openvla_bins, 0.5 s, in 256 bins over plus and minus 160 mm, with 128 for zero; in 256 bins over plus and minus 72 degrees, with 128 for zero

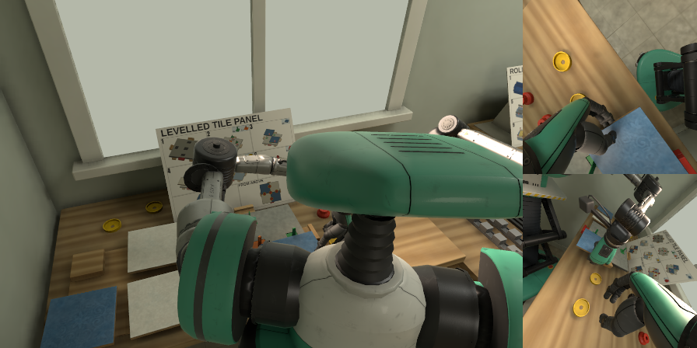R 363 59 992, 0 80 60, -100 3 -3, 26, tips 15 26 124, 24 68 125, 6 68 125, -10 40 66, -22 39 60. L 153 200 965, -70 68 22, -62 -43 -65, 6, tips 15 -43 122, 23 -65 125, 7 -64 126, -10 -43 56, -22 -42 50. Base. Camera 798, 0 -80 -60

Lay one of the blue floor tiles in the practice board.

128 128 128 128 128 128 70 128 128 128 128 128 128 128 128 128 128 128 128 128 128 128 128 128 128 128 128 128 34 127 135 129 129 117 131 129 117 132 128 128 128 128 128 128 128 128 128
